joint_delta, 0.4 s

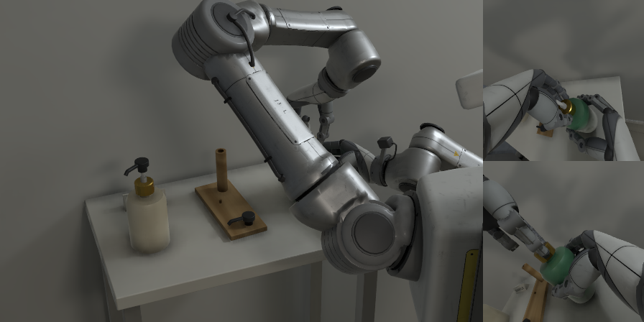R joints 53 10 -49 106 -163 50 -66, 512 294 78, -5 96 -26, 100 5 0, 70, tips 11 7 134, 25 93 135, 7 94 135, -11 95 131. L joints -44 145 56 111 -88 83 -68, 511 292 146, 0 -1 -100, -56 -83 1, 33, tips 15 -28 134, 26 -75 136, 6 -78 135, -11 -44 71. Torso joints 581. Camera -927 379 952, 86 3 -51, 2 -100 -3

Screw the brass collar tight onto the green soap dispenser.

R501500501502499502500485t496531496i499484499m500491499r501495500 L409500611476482604566481t501484496i499510498m500508498r500500497 T499
